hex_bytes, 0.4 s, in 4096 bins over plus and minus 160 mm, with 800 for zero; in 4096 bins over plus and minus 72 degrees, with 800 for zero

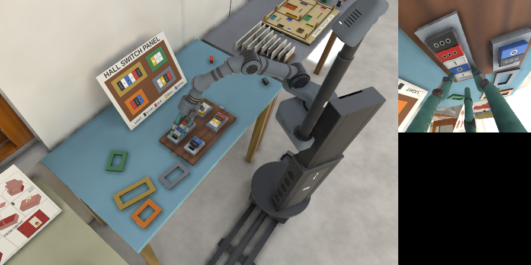R -104 1212 841, -42 84 -36, 89 30 -34, 51. Base. Camera 2219, 1 82 57, 100 -1 0

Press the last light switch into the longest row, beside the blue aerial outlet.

7967BC70680B7FE803861800800800
